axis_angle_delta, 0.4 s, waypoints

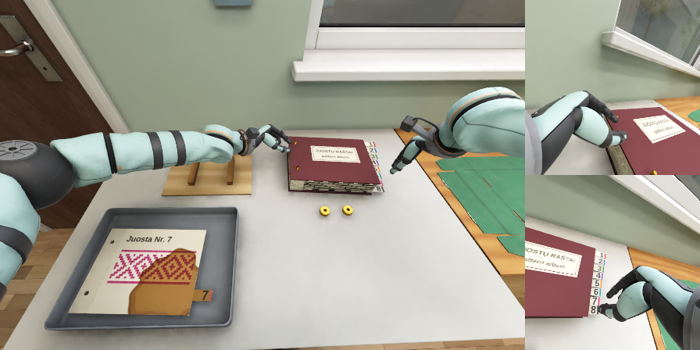R 564 -334 100, -3 26 -96, 79 -58 -18, 6, tips 13 26 105, 13 53 105, 5 37 63. L 668 -88 81, -12 -87 -47, -99 15 -4, 10, tips 13 -23 105, 13 -54 106, 5 -37 62. Base. Head -2 31. Camera 248 -3 454, 64 -3 -77, -3 -100 1

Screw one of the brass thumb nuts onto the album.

right position: -1.3 3.4 1.0; rotation: -0.41 -0.17 0.90 30.8; gripper: 0.5; thumb: 0.0 0.0 0.0; index: 0.0 0.0 0.0; middle: 0.1 0.0 0.0
left position: -0.1 -0.7 0.5; rotation: 0.17 0.06 -0.98 12.6; gripper: 0.8; thumb: 0.0 0.0 0.0; index: 0.0 0.1 0.0; middle: -0.1 0.0 0.0
base: 0.0 0.0 0.0
